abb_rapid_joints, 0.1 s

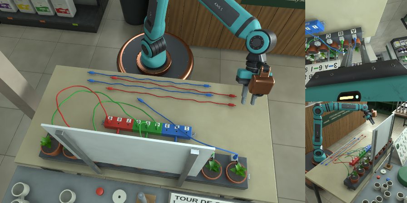R joints -46 5 92 -31 56 53, 653 476 238, 64 4 -77, -8 100 -1, 25. Camera 1138 201 1023, -48 -10 -87, -17 99 -2
MoveAbsJ [-46.0,4.8,91.6,-31.2,56.0,52.8], vmax, fine, tool0;
g_MoveTo 24.5;

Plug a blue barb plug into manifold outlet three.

MoveAbsJ [-41.0,-0.4,96.6,-14.3,58.8,31.3], vmax, fine, tool0;
